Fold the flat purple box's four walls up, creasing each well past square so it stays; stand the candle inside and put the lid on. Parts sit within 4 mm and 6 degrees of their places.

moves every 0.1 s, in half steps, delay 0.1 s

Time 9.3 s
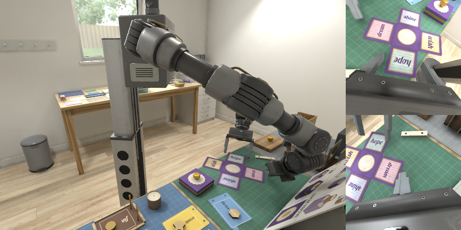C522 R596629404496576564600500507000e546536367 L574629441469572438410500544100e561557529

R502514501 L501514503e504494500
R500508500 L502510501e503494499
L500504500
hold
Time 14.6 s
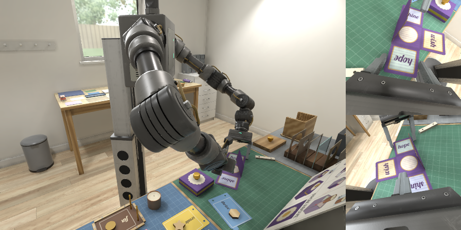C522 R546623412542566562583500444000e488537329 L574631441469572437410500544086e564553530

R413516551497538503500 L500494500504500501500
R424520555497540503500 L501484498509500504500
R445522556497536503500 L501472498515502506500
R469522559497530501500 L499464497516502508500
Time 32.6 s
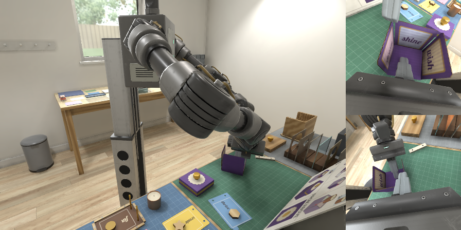C522 R574607414531570564590500457000e511529333 L568630423467564431410500543000e560553517

R482486491
R474492484
R467496479e474482484
R464498476
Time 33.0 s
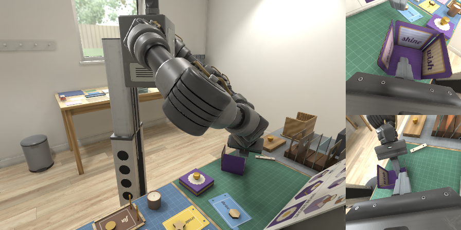C522 R570605411531570564590500457000e507526330 L568630423467564431410500543000e560553517

R462498477
R462500477
R463500478
R470500482
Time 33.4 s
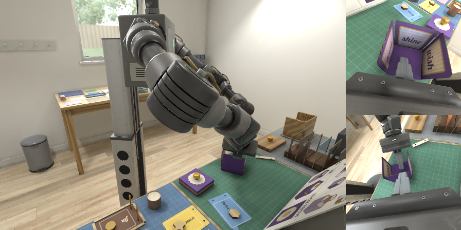C522 R562605407531570564590500457000e500524327 L568630423467564431410500543000e560553517

R480500486 L499502502
R489500494 L502492505
L505480510
L510462519
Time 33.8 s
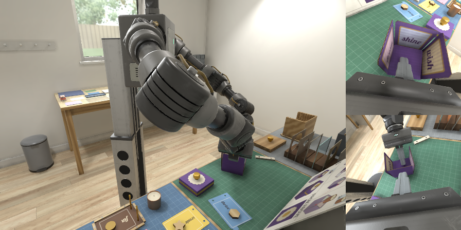C522 R559605405531570564590500457000e497523326 L568628424467564431410500543000e561552519

L513452528
L518448539
L519450546502500501500
L521448553504500500500
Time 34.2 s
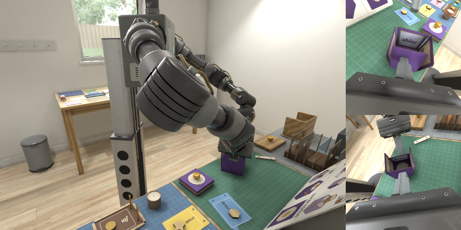C522 R559605405531570564590500457000e497523326 L571618431467565431410500543000e567549530

L521444557505500498500
L517450551505500498500e518478556
L513464539505500498500e512484537
L506480519
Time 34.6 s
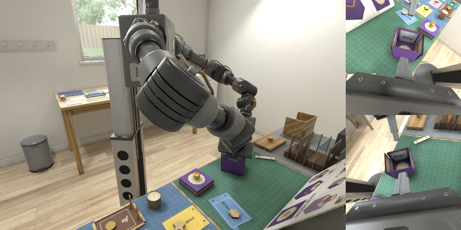C522 R559605405531570564590500457000e497523326 L575609441469568433409500542000e570544541

hold
hold
L500500500
hold
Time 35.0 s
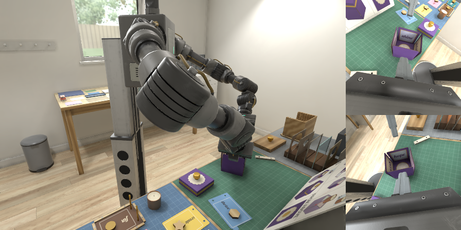C522 R559605405531570564590500457000e497523326 L575608442469568434409500543000e571544542

hold
hold
R485502494499504502540
R467504486497510503540
